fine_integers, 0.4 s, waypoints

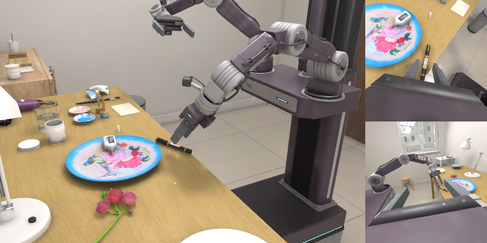R 448 -203 1039, 12 98 -18, 99 -10 11, 110. L 619 170 799, 26 -53 -81, -90 -43 0, 42. Camera 1035 1033 1261, -40 -82 -40, -90 44 -1
44815,-20272,103914,-13828,-13680,-12680,11000,61909,17015,79890,22912,-14420,7492,4178

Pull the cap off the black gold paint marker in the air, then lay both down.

44803,-20267,103922,-13827,-13689,-12686,11000,62131,16846,76368,22901,-14421,7479,4178
